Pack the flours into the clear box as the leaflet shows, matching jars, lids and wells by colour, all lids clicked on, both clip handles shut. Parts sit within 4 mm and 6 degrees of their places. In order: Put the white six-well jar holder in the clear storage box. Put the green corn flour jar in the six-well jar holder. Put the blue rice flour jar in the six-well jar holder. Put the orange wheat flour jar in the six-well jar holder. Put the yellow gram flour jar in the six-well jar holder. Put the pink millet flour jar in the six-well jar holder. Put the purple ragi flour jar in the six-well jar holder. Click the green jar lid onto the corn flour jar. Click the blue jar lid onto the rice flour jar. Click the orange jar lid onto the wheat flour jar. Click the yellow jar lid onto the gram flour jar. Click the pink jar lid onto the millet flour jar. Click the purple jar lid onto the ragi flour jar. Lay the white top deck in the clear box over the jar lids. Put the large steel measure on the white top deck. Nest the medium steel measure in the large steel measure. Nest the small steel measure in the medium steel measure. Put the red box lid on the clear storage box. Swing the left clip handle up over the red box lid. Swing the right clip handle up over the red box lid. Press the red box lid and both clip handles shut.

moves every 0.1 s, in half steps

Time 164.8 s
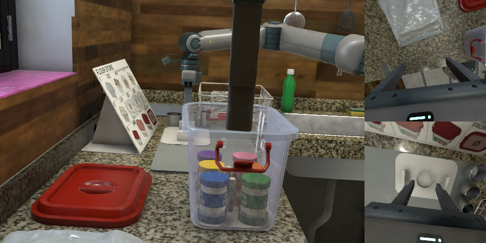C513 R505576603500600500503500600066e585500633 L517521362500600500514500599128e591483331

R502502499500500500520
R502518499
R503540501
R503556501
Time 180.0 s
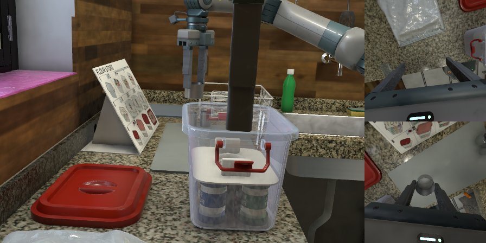C513 R510541558500600501564499577057e575476616 L517521362500600500514500599128e591483331

R527466378e467464442
R527464378e464466434
R528464380e462466428
R528466380e463468424
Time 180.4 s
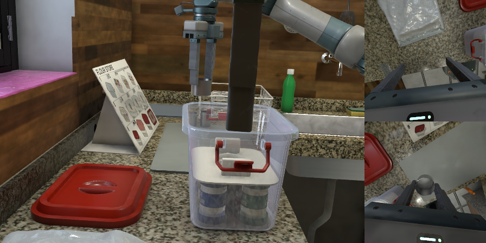C513 R514535536500600501564500577057e569469604 L517521362500600500514500599128e591483331

R528466380e465466419
R527470378e466470414
R527476376e466472410
R529486376e467478406
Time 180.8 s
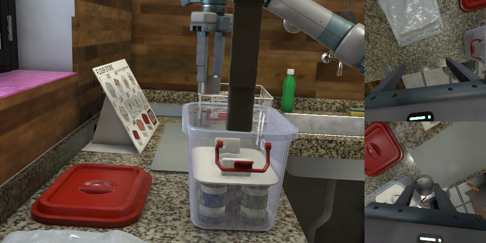C513 R518530514500600501564499577057e563462589 L517521362500600500514500599128e591483331

R529490376e468482403
R529494376e471484400
R527496376e473488397
R529498376e476490394
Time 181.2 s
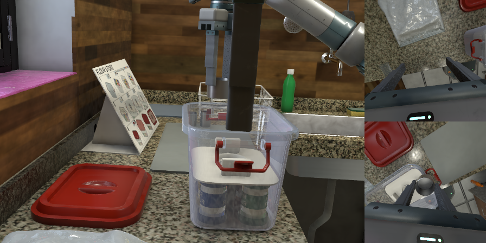C513 R523530491500600501564499577057e558459571 L517521362500600500514500599128e591483331

R528498374e481494390
R529498376e484496387
R526498381e489500389
R523498401e493502407
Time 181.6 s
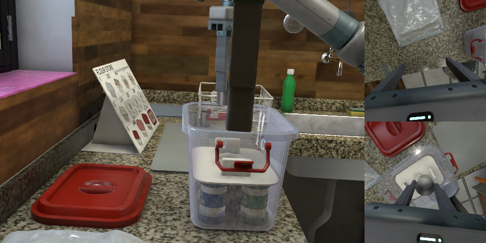C513 R527530469500600501564499577057e555457552 L517521362500600500514500599128e591483331

R519498426e496504429
R513498457e498504458
hold
hold
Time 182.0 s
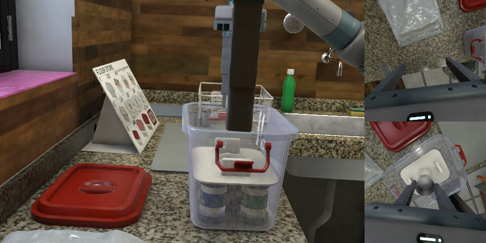C513 R529530461500600500564500577057e555457543 L517521362500600500514500599128e591483331

hold
hold
R503522501
R501548502501500502500
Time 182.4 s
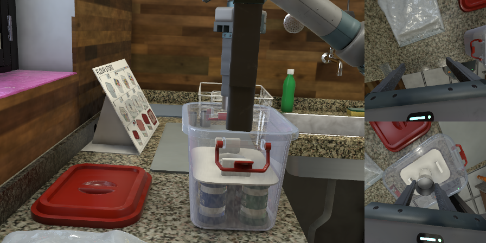C513 R529530461500600500564500577057e555457543 L517521362500600500514500599128e591483331

R501580504501500504500
R501600504
R503606503e475546490
R503598501e476544487
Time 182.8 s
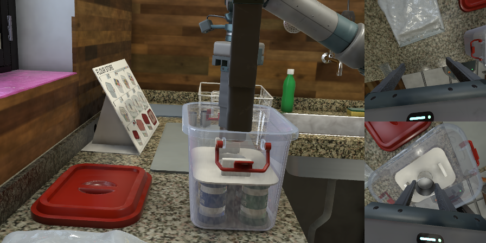C513 R529549461499600501564500577057e551464542 L517521362500600500514500599128e591483331

R503576501500500500500
R503554503
R503536503
R503526503
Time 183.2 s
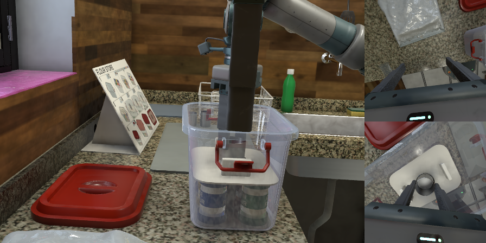C513 R529560461499600501564500577057e548469541 L517521362500600500514500599128e591483331

R503516501
hold
hold
R503500501500500500512
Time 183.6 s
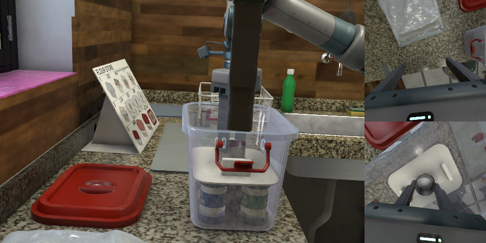C513 R529561461499600501564500577058e548471541 L517521362500600500514500599128e591483331

hold
hold
hold
R503492501
R503470501
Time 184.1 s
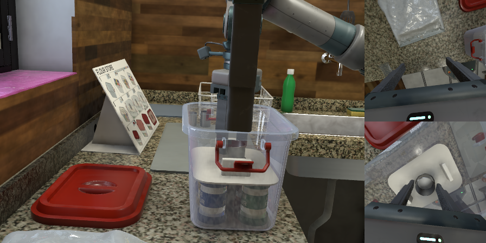C513 R529561461499600501564500577069e548471541 L517521362500600500514500599128e591483331

R503440501
R501408504
R501388510e527448510
R499390539
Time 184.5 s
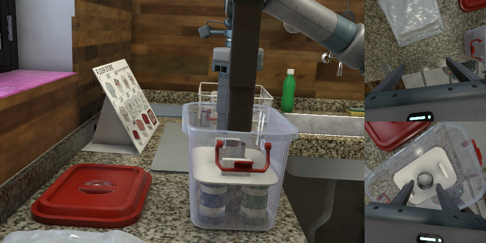C513 R529547462499600501564500577069e551464543 L517521362500600500514500599128e591483331

R497406569500498500500
R493442600
R489472620500498500500
R489492631500498500500e515502611
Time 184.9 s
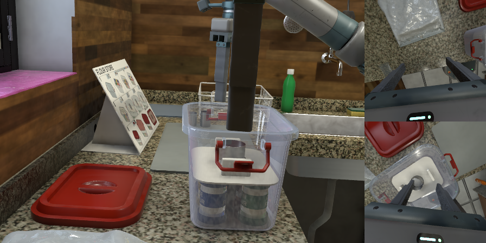C513 R527535477498600501563500578069e555459557 L517521362500600500514500599128e591483331

R489498633500496500500e520506612
R490498630e523510608
R490498630e526516605
R489502631502498499500e530522604
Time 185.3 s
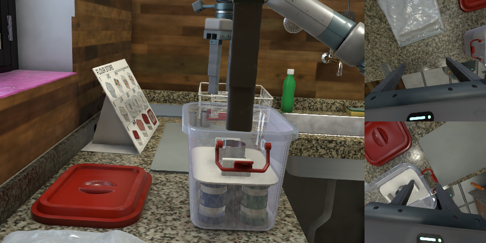C513 R525535500498600500561501579069e559460579 L517521362500600500514500599128e591483331

R489508633e531526601
R489516631502498499500e532532597
R488524629500498500500e535534594
R490530629499496498500e537538589
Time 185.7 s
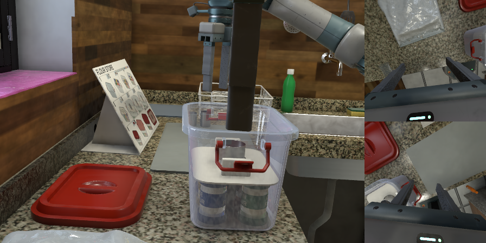C513 R522538523498600500560501580069e566465597 L517521362500600500514500599128e591483331

R490532629
R490532629
R489532627502498499500
R489534627e543540570
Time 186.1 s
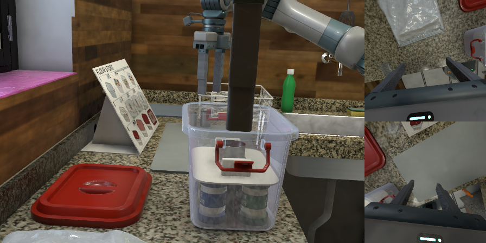C513 R520544546499600500559500581069e574473613 L517521362500600500514500599128e591483331

R489534627503498501500e546536565
R489534627501498502500e546538560
R489532627500496500500e545540556
R490534629e543540551
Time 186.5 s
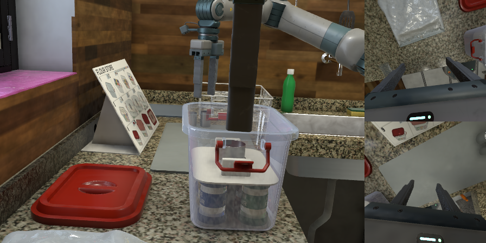C513 R518550569499600500557501582069e583480625 L517521362500600500514500599128e591483331

R487534627
R489534627503498501500
R489534627
R489534627500496500500
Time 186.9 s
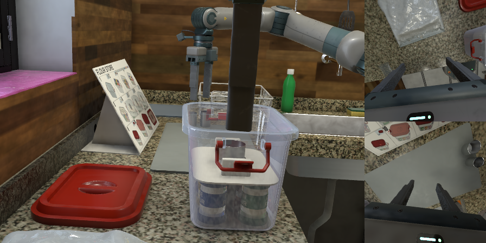C513 R515556591499600500556500583069e590487633 L517521362500600500514500599128e591483331

R489534627e528526524
R489532627e522526520
R489532627503498501500e516524516
R489534627503498501500e508528512
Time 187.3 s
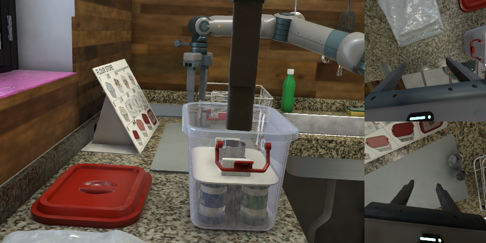C513 R513563614500600499555501584069e595492637 L517521362500600500514500599128e591483331

R487534625e503528508
R488534625503498501500e495526504
R489532620503496501500e489524500
R492530598
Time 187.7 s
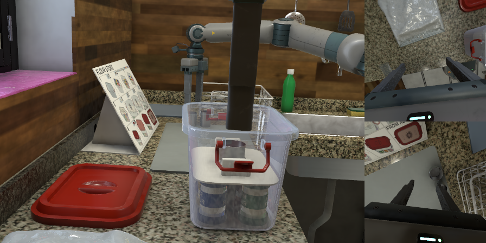C513 R511568634500600500554500584069e596497639 L517521362500600500514500599128e591483331

R495526570
R496516537
hold
R501500502500500500500
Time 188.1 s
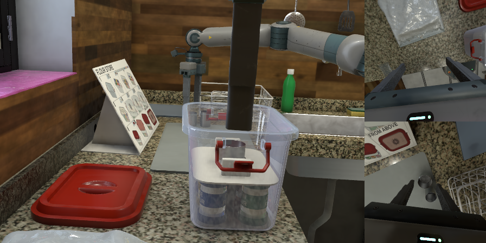C513 R509573646500600500553500585069e595499638 L517521362500600500514500599128e591483331

hold
hold
R502518499500500500497
R502536499
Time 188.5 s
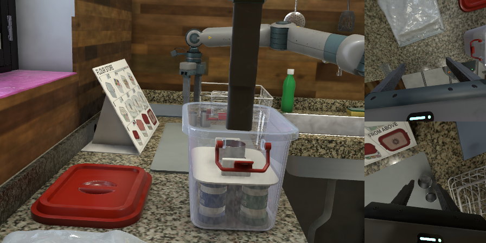C513 R509573646500600500553500585068e594500638 L517521362500600500514500599128e591483331

R502548499
R502544499
R502530499
hold
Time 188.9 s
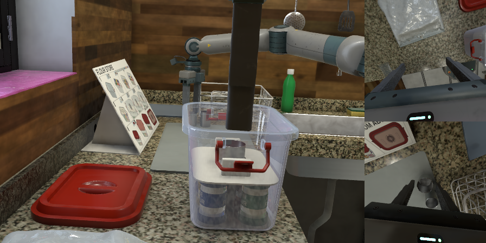C513 R509582646500600500553500585066e594503638 L517521362500600500514500599128e591483331

hold
hold
hold
hold
R503498501501500502460
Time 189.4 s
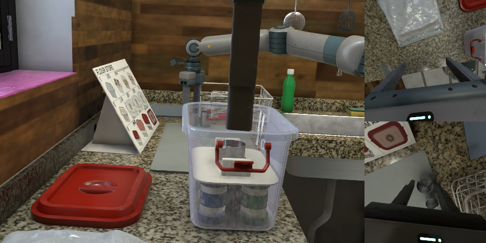C513 R509582646500600500553500585065e594503638 L517521362500600500514500599128e591483331

R503498501501500502460
R502498499500500500460
R502498499500500500490
R502482499500500500490
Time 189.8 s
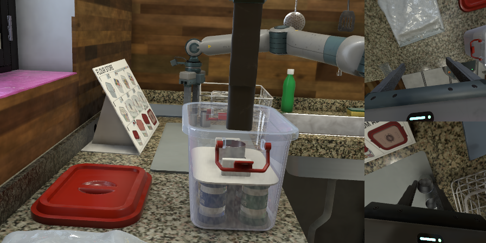C513 R509582646500600500553500585049e594503639 L517521362500600500514500599128e591483331

R502456499500500500490
R502420495
R504392486e501452491
R508386461
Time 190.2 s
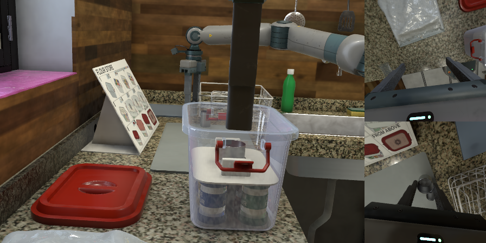C513 R509568644500600500553500585049e595499638 L517521363500600500514500599128e591483331

R511400428
R514426400
R515446380
R517460373e492472488
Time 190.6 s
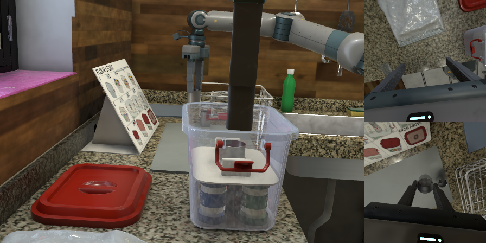C513 R511555627500600501553499585049e596491638 L517521362500600500514500599128e591483331

R516464369e486470484
R517464367e481472481
R517464367e472470476
R517464367e469468471
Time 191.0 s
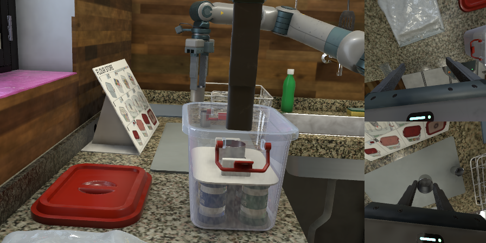C513 R514549603500600501553500585049e594486635 L517521362500600500514500599128e591483331

R516464369e465466466
R516466369e462466463
R518464369e458466458
R518464369e454464453
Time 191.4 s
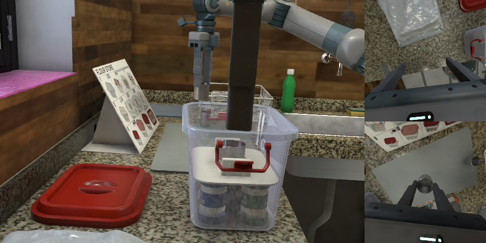C513 R517543579500600501553500585049e588479629 L517521362500600500514500599128e591483331

R518464369e451462445
R516466369e452460441
R516466369
R517464371
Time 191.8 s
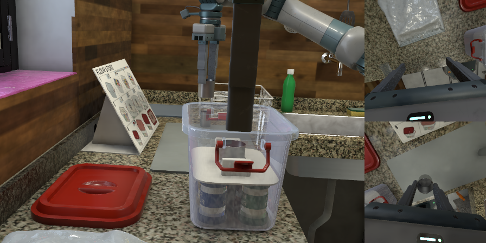C513 R519537556500600501553500585049e580472618 L517521362500600500514500599128e591483331

R517464371
R517464371e453458419
R518464371e457456413
R518466371e458460409
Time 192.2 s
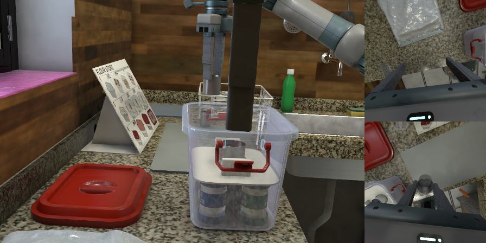C513 R522530532500600501553499585049e571464604 L517521362500600500514500599128e591483331

R518470371e458466404
R516476369e459470400
R516484369e459476396
R517490367e462480392
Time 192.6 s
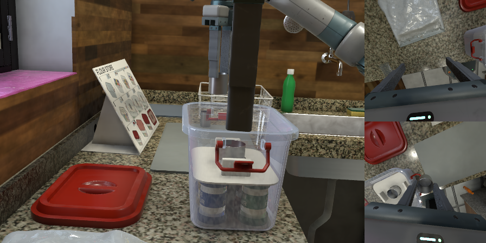C513 R524527508500600501553499585049e564458586 L517521362500600500514500599128e591483331

R517496367e466486389
R517498367e469488386
R519498366e474492382
R517496367
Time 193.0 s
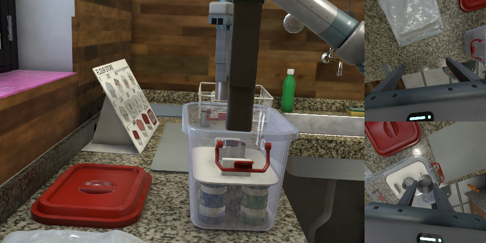C513 R527526484500600501553499585049e559455566 L517521362500600500514500599128e591483331

R518498369
R516498382
R513498404
R510498437
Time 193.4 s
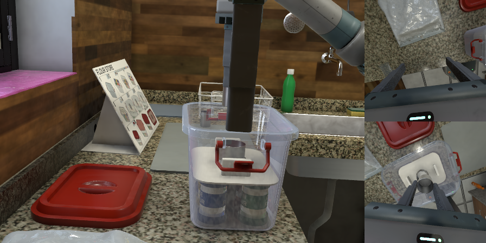C513 R529526463501600501553499585049e556455546 L517521362500600500514500599128e591483331

R507498470
hold
hold
hold
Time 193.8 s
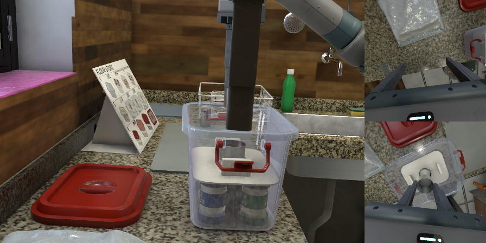C513 R529526461500600500553500585049e556456542 L517521362500600500514500599128e591483331

hold
R503524501e495506493
R503550501
R503576503
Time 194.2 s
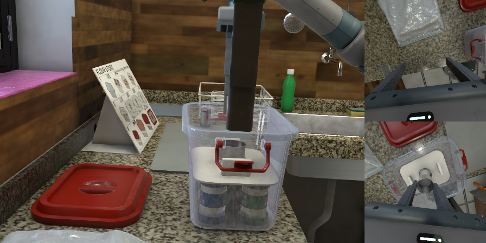C513 R529532461500600500553500585049e555456542 L517521362500600500514500599128e591483331

R501582502
R501570502
R503550501
R503538501
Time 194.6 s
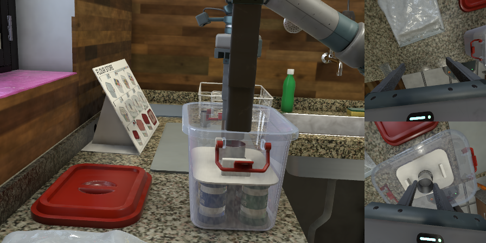C513 R529544461500600500553500585049e552462542 L517521362500600500514500599128e591483331

R505536502
R503542503
R503546503
R501548502e490522491
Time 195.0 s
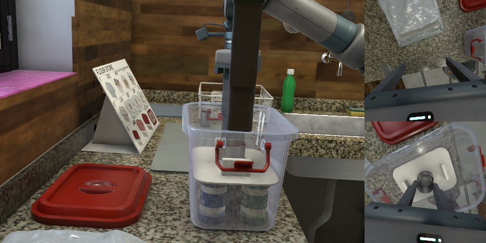C513 R529551461500600500553500585049e550466542 L517521362500600500514500599128e591483331

R503544501
R503528501
hold
hold
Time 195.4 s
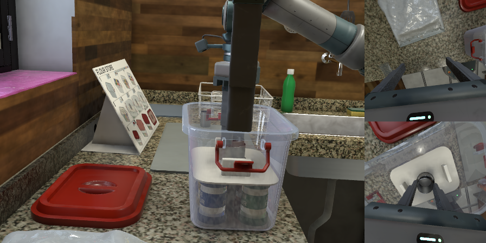C513 R529557461500600500553500585049e549468541 L517521362500600500514500599128e591483331

hold
R503498501500500500512
hold
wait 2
R503494503
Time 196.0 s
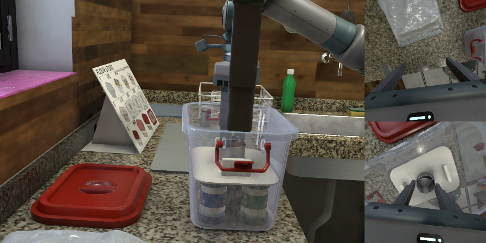C513 R529557461500600500553500585061e549468541 L517521362500600500514500599128e591483331

R503470503
R501440504
R502406512
R503390527
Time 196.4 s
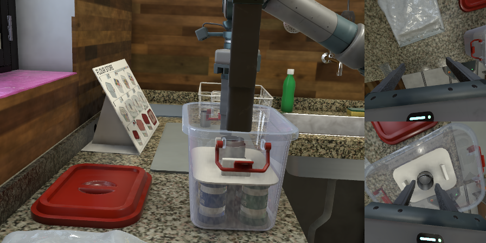C513 R529548461500600500553500585061e551464543 L517521362500600500514500599128e591483331

R500406561e525456555
R499436596
R499468623
R500486633500500500500
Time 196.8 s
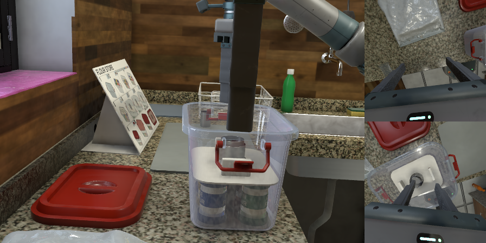C513 R529535476500600500553500585061e555458557 L517521362500600500514500599128e591483331

R499496636e522504617
R501500635e528506615
R501500635e531510614
R501502635e534516611
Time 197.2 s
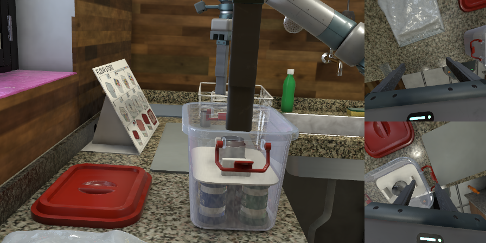C513 R528535500500600499553501585061e560459579 L517521362500600500514500599128e591483331

R499508636e538524608
R499516636e541530604
R500524633e542536602
R501530631e544538597
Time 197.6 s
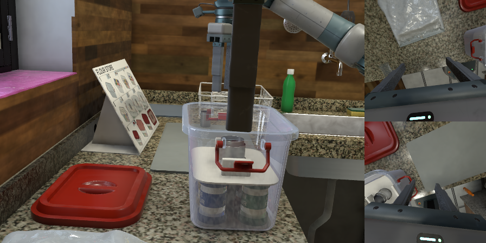C513 R528538524500600499553501585061e568463599 L517521362500600500514500599128e591483331

R501534631e547542592
R499534632e550544588
R499534632e552544583
R499534632e555544578
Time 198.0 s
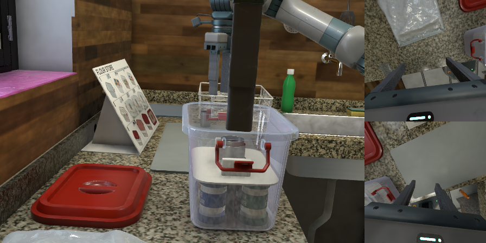C513 R527544547500600500553501585061e578471616 L517521362500600500514500599128e591483331

R499534632e555548572
R499534632e557546567
R499534630e557544561
R499534630e557542554
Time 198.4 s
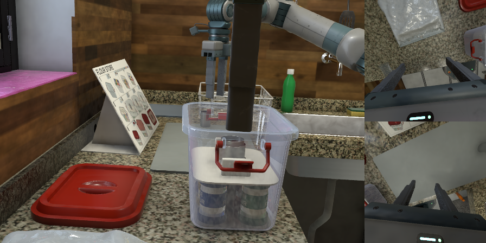C513 R527550570500600499553501585061e589479629 L517521362500600500514500599128e591483331

R499534632e555540549
R499534632
R499534632
R499534630
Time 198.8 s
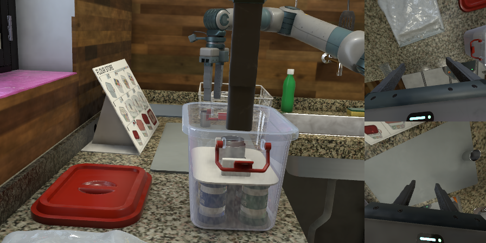C513 R526557594500600499553500585061e599487638 L517521362500600500514500599128e591483331

R499534630
R499534630e536530524
R499534630e532524519
R499534630
